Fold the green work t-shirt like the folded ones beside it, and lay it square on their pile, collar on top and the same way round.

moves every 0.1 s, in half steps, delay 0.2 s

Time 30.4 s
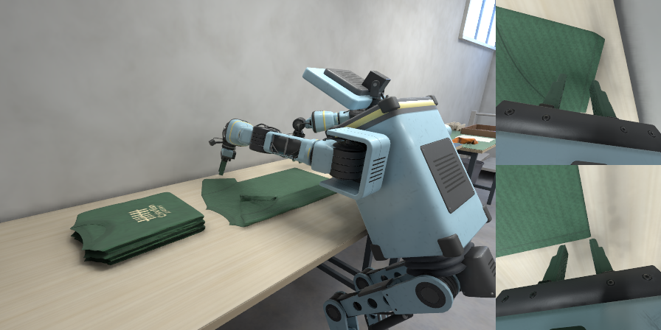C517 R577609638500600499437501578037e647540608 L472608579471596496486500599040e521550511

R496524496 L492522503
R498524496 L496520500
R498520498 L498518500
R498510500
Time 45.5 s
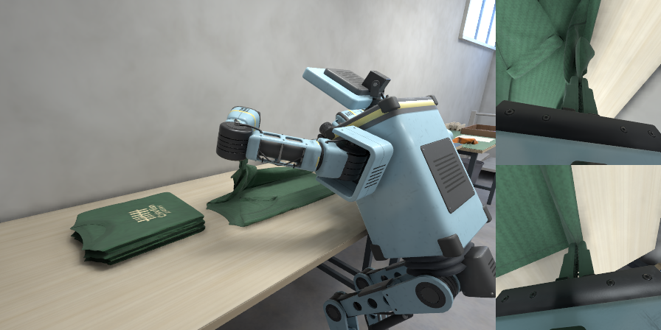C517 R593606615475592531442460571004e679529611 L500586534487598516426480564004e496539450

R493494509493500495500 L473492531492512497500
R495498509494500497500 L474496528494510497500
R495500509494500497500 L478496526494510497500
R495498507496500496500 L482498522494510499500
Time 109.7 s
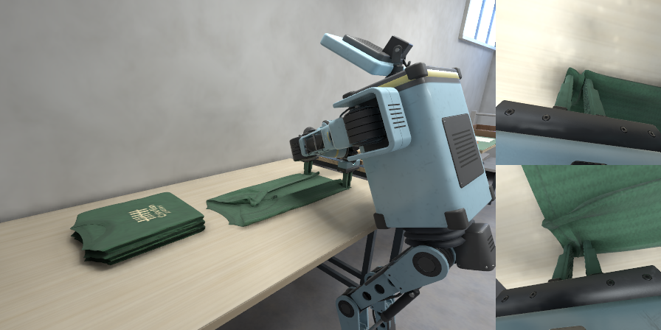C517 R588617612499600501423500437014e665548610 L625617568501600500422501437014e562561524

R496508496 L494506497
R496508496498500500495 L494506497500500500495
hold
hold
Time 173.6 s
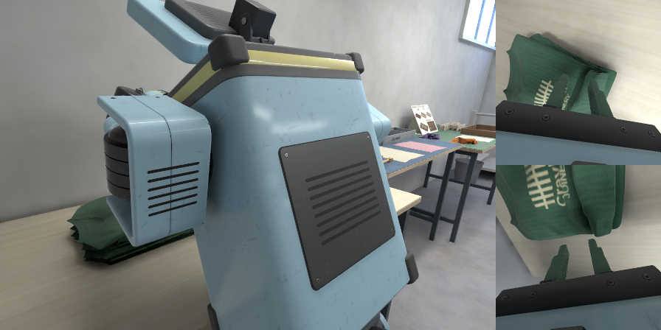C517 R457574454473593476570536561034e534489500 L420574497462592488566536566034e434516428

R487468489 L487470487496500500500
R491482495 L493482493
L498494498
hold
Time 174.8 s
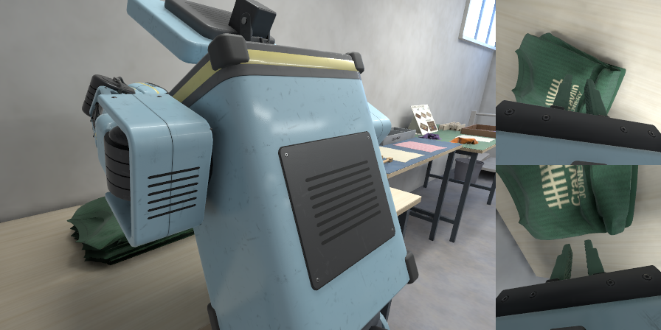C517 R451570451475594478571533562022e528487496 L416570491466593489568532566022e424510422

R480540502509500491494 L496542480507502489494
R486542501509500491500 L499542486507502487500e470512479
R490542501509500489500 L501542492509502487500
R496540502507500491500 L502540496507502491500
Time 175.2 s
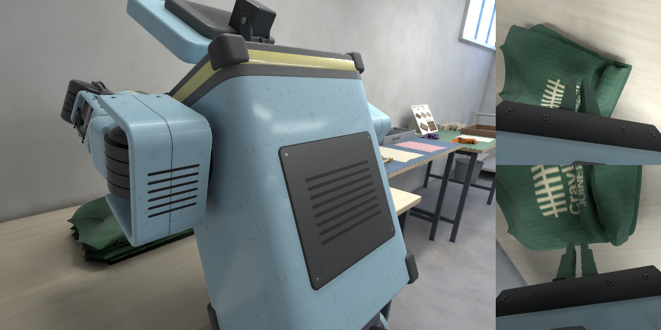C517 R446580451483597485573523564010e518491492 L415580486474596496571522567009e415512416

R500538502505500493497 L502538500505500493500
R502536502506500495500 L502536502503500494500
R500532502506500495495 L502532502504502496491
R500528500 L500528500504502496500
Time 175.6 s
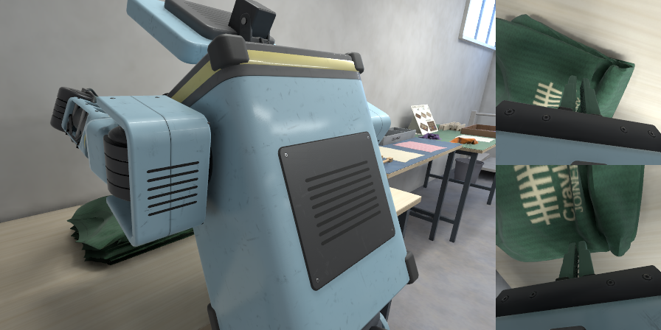C517 R445588452489599490574515565004e511495488 L416589486480598501573514567009e410516413

R502522500502500498500 L500524500504500496500
R502518500502500498500e489504491 L502518500
R500514500502500498500 L502512502502500498500
R500508500 L500508500
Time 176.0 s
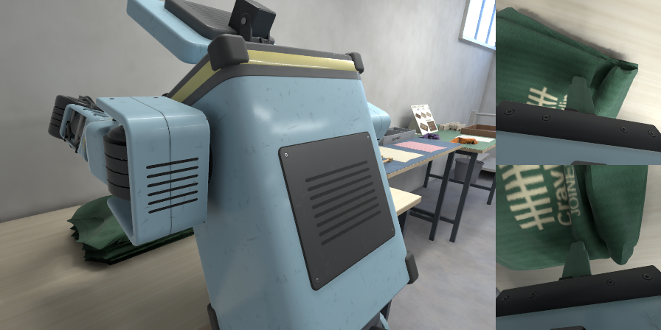C517 R445594452491599492575512565000e508498487 L416594486483599503573511567000e409520412

R500502500
hold
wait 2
R504502504 L504500504500500502500
R509502507 L509502507
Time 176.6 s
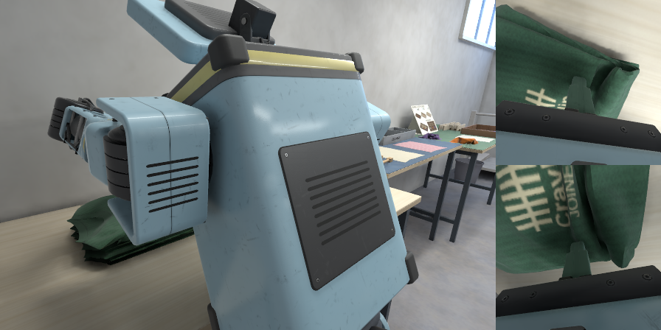C517 R445596452492599493575511566000e507498486 L416596486484599504574509567000e408522412

R513502511 L513502511498500502500
R513502513498500502500 L515502511498500502500
R515502513 L515502511498500504500
R515502513498500502500 L513500513498500504500
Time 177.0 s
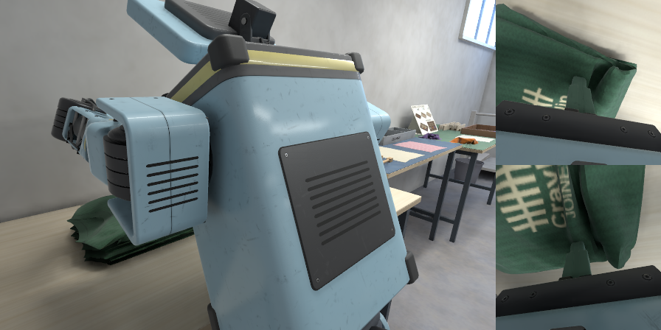C517 R447596453492599493575511566000e508498487 L417596487483598503573511567000e410522413

R517500513498500504500 L517500515498500504500
R517498515496500504500 L517498515496500504500e526498520
R518496516496500504500 L519496514494500505500e532496525
R520496516494500505500 L520494516496498504500
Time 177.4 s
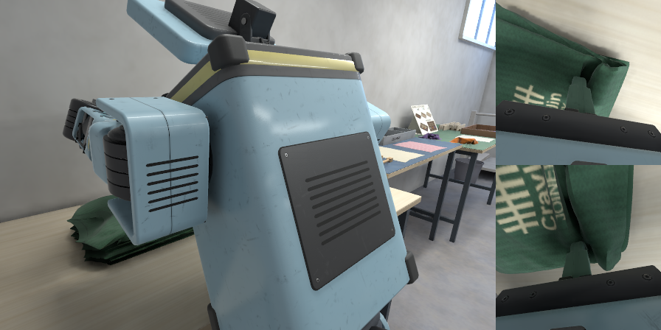C517 R450596456489599491574514565000e512497490 L421596490480598502573514567000e414523417

R522494516494500505500 L522494516496498504500
R520494516496500504500 L520494516496500504500
R520492516 L522492516498500504500
R522492516 L522492516
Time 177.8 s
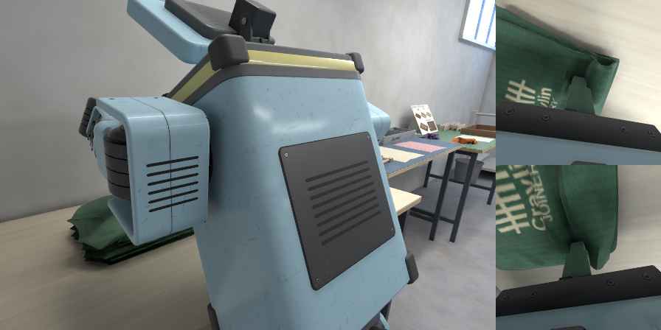C517 R454595459486598487574519565000e518496495 L425595493477597498572518567000e421522422

R522494518 L522492518500500500500
R522496518 L522496516
R520498516502500498500 L522498516502500498500
R520498516505500493500 L520500516505502493500
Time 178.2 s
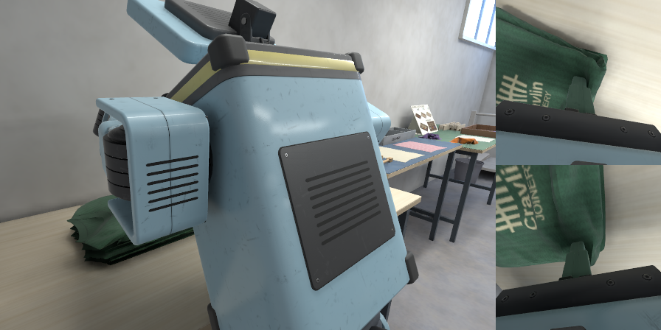C517 R459594463485598487574520565000e524495498 L430594497475597497572520567000e427523426

R519500514507500491500 L518502516507502491500
R517502515507500491500 L515502515507502491500
R517504515507500491500 L519502514507502491500
R517502513507500491500 L517502513507502491500
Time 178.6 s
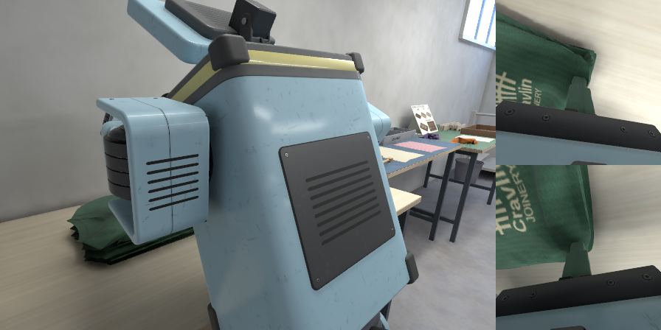C517 R463593467488599490574515565000e526493498 L434594500479598500573515567000e429524427

R515500513507500491500e500504502 L515502513507502491500
R513500513507500491500e503508506 L513500511509502491500
R513502511507500491500e496506500 L513502511509502491500
R513502509507500491500e491498495 L513502511507500491500e496496498
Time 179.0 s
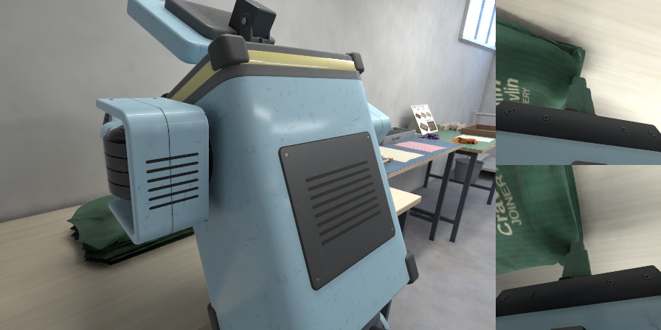C517 R467594470495600495575507566000e526492498 L438594503486599506575507566000e429525427

R511502509507500491500 L511502509505500493500
R509500509505500493500 L509500507505502493500
R507500505504500496500 L506500503
hold
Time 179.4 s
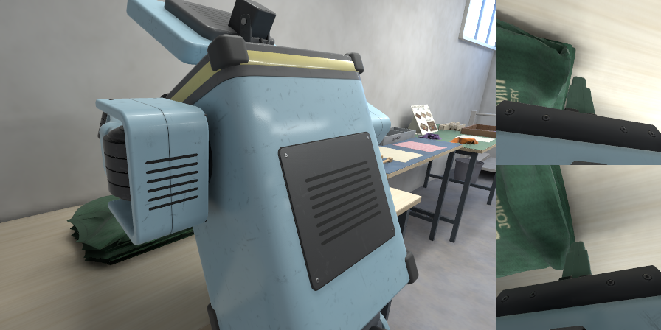C517 R470594472501600501575499566000e525492497 L440594506491599512575499566000e428525426

hold
hold
R500496498498500502510 L500494502500500502510
R502490498498500502514 L500488502498498502514
R504484498498500504500 L500484502496498502500
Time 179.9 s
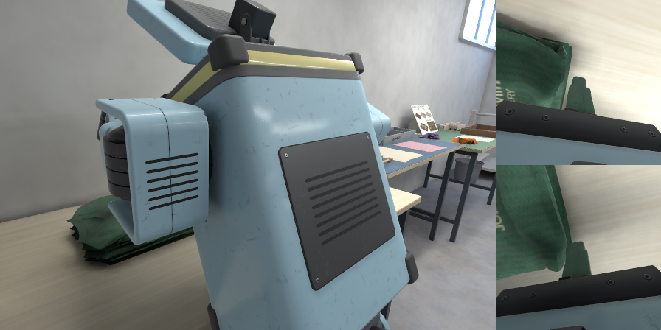C517 R470594473503600502575496566000e525492497 L441594506493599513576496565000e427525426

R504480498496500504511 L498480502496500502510
R502476496496500504500 L498476502496500504500
R502472496496500504512 L498472502496498504513
R503468494494500505500 L498468502496498504500
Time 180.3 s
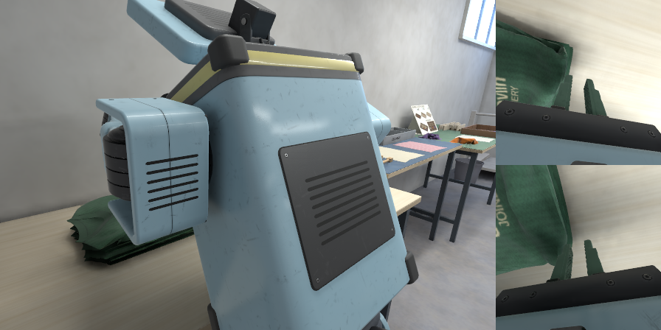C517 R471591472500600501575499566024e528490498 L441591507492599511575499566024e429524427

R503466494494500505512 L496464502496498504511
R501462494495500507500 L496460502495500507500
R499458490495500507512 L492458499495500507512
R495454486495500507500 L486454495495498507500
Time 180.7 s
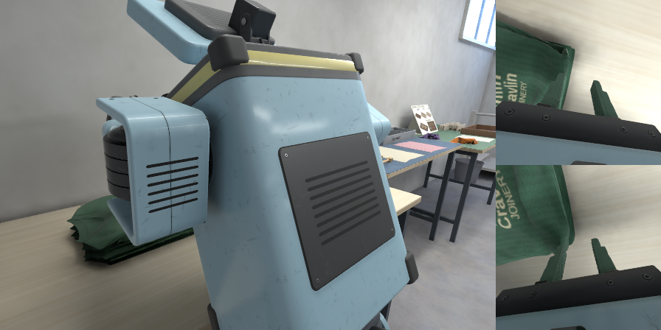C517 R471584471497600497575504566048e533488499 L440584507488599508574503567048e432521428

R488450481495500507511 L479452492493498507511
R482450476493500507500 L473450488493500509500
R477448472493500507510 L468448483495498509510e495462492
R475448470495500507500 L464448479495498507500
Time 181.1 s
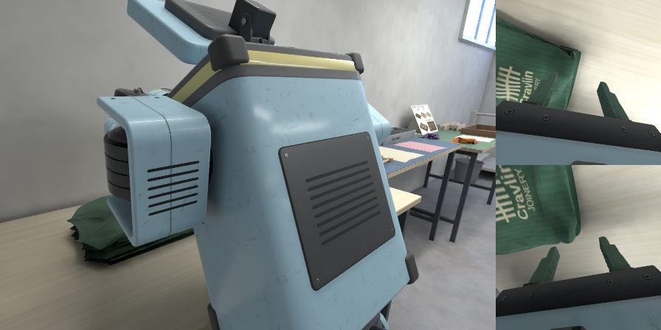C517 R470574468492599493575511566071e538484499 L437574506483599504574510567071e435516429

R473450468495500507508e495480484 L464450479494500505508
R471452468495500507500 L464452479494498505500
R471454468494500505507 L464454479495498507507
R473458470494500505500 L466458479495500507500
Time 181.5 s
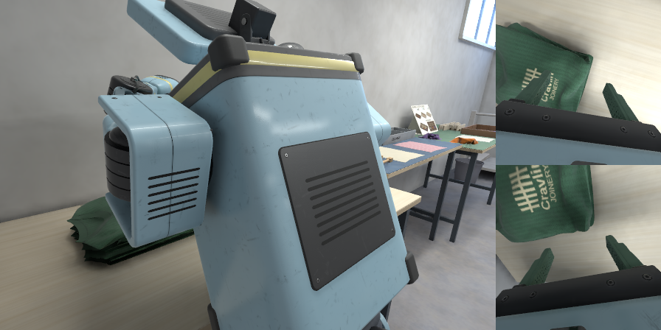C517 R465563462487598488574518565089e539481497 L430563502478598499573517567089e433509426

R476462474496500504504 L468462481496500504504
R478468478498500504500 L474468482496498504500
R482474482498500504500 L479474486
R489484491498500502500 L487484493
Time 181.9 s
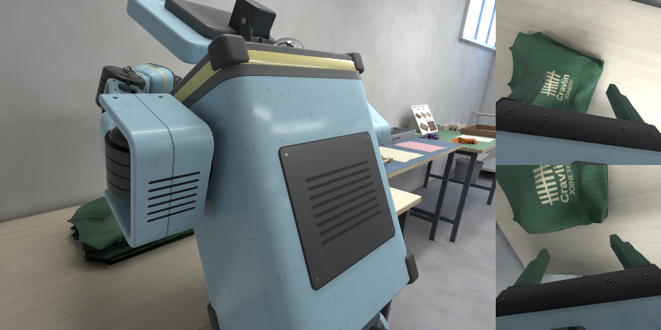C517 R459553455483597485573522564100e536478494 L423553498475597496571522567100e430504424

hold
R500500500
hold
L498502498500500500497
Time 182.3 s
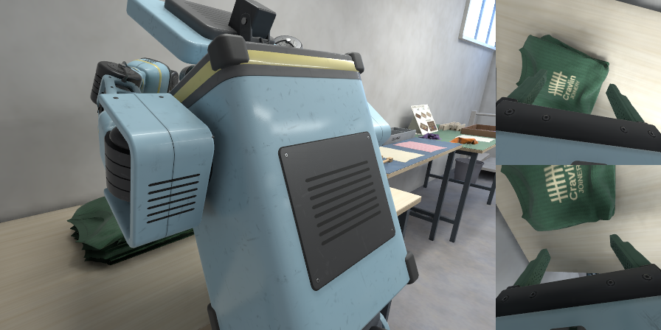C517 R457550453482597484573524564100e535477493 L420550496473596495570523567100e429502422

L490506497500500500497
L477510494502502500496
L467516493
L461520489504500498495
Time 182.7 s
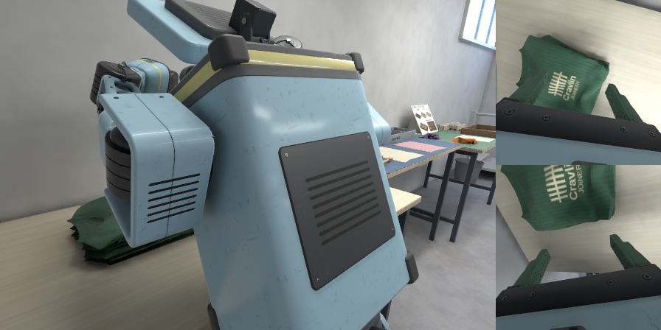C517 R457550453482597484573524564100e535477493 L420550496473596495570523567097e428503422

L457524488506500497500
L451526488506502497494e462506475
L449532487506502497500e461508473
L444536485506500497493e461512473
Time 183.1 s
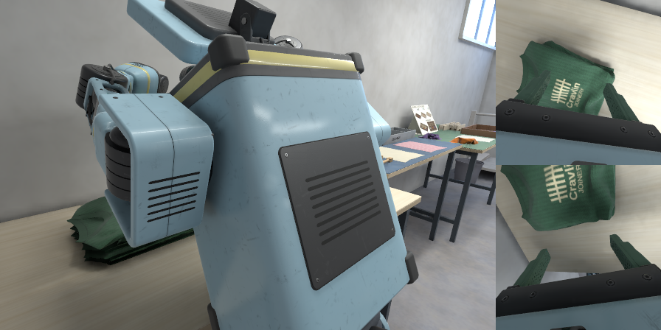C517 R457550453482597484573524564100e535477493 L411554493474597498571521567089e421504418

L443540487506500495500
L443544487506502495492
R500502500 L442550485508502497500
L447552487508502497492
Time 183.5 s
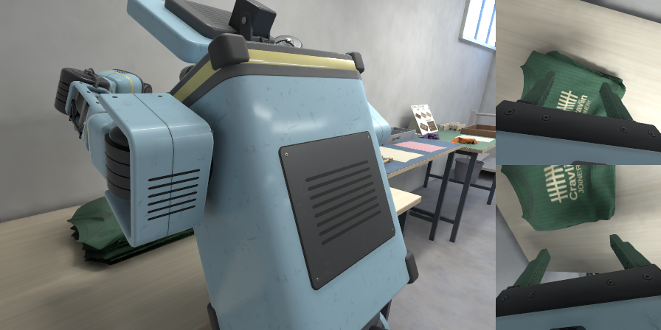C517 R457549453481597484573524564100e535477493 L399562490477597502572516567076e413507413

L449552487508502495500
L451554488508502495497
L455558488508502495500
L457560490506502495497
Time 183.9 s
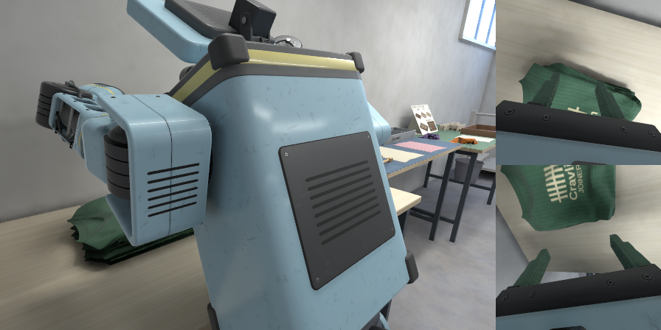C517 R457550453482597484573524564100e535477493 L387573487480598508574510567060e405514407

L461560489506502495500e485534487
L467560491506500495497e489530489
L475558492506500495500e491534493
L484550497506502495500e496530496
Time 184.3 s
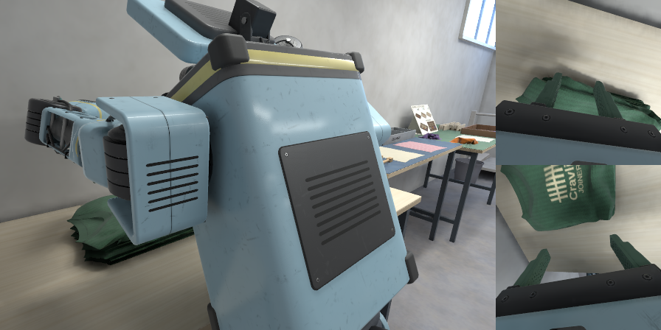C517 R457550453482597484573524564100e535477493 L378586485483598513575504566054e401522403

L492548499
L498540500
L500532500500500500500
L500528500
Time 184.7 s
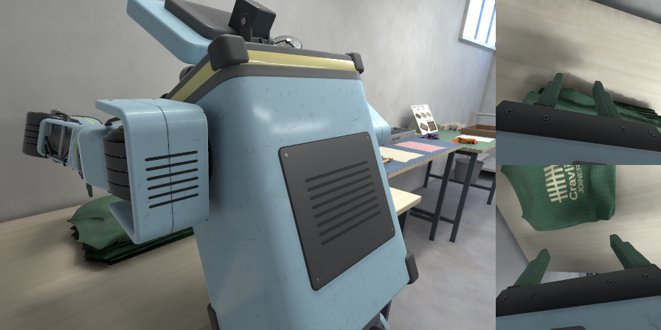C517 R457550453482597484573524564100e535477493 L374598484486598516575500566051e400529402

L500522500
L502518500
hold
L500502500
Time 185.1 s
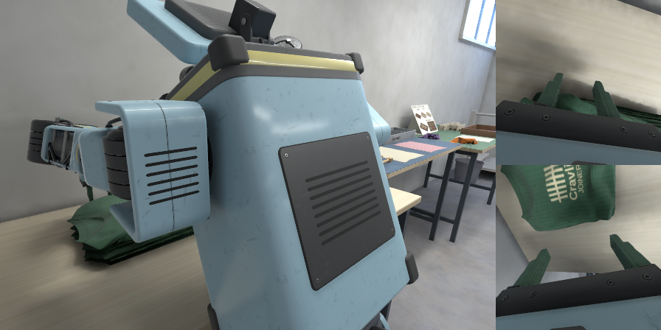C517 R457550453482597484573524564100e535477493 L374604484486598516575500566051e401532403

hold
hold
L502500500500500498493
L504500500
L506500497498500498488
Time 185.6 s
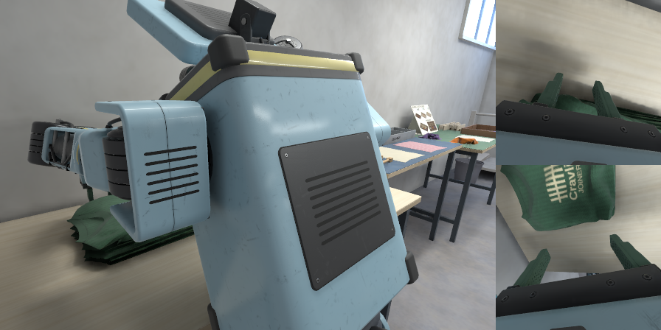C517 R457550453482597484573524564100e535477493 L374606484486598516575500566051e401533403

L508500495496500498500
L508500495498500496494
L507500493498500496500
L507500491496500496500
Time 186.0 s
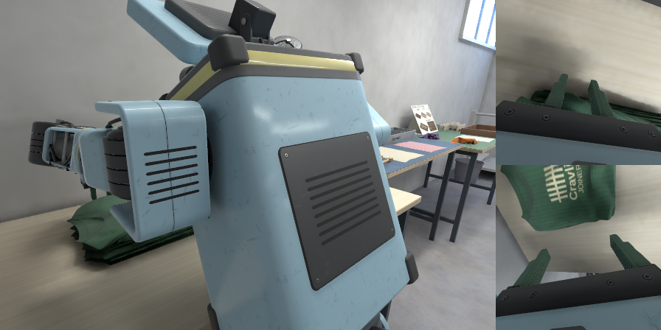C517 R457550453482597484573524564100e535477493 L375606483488598514575500566030e401533403

L509500491493500495500
L509500491493500495500
L507502491494500497500
L507500489496500496500
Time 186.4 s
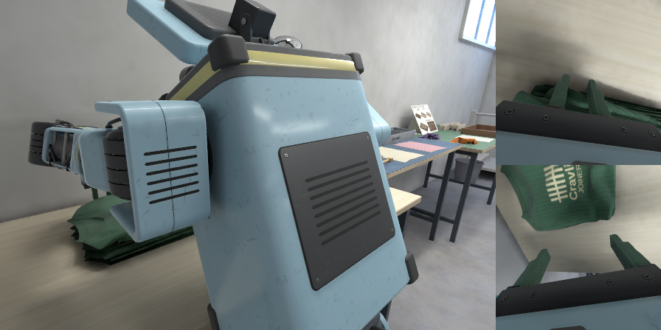C517 R457550453482597484573524564100e535477493 L377606481492599511575499566030e401533403

L509500489496500496500
L507500489496500496500
L509500489496500496500
L509500489496500496500
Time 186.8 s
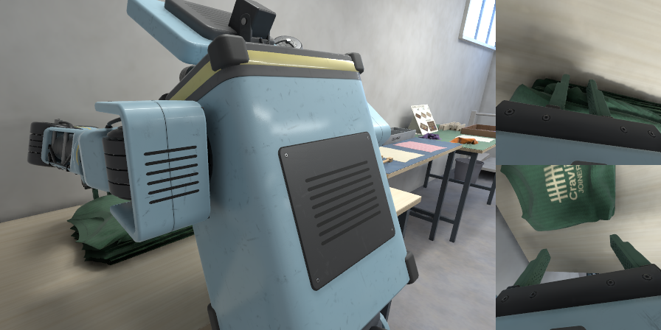C517 R457550453482597484573524564100e535477493 L379606479494600507575499566030e401533403

L507500489496500496500
L507500489496500496500
L505500491496500496500
hold
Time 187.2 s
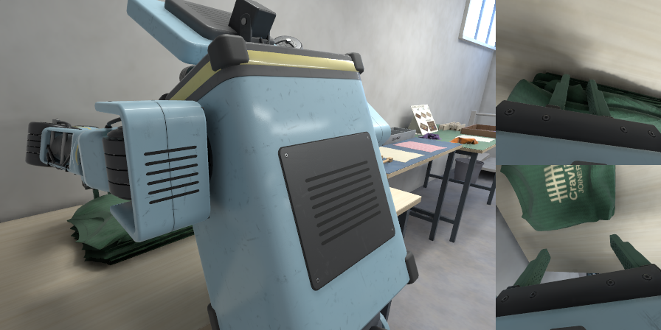C517 R457550453482597484573524564100e535477493 L380606477497600504575499566030e400533402

hold
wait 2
L498500504502500502500
L495500509e505494506
L493500511504498504500
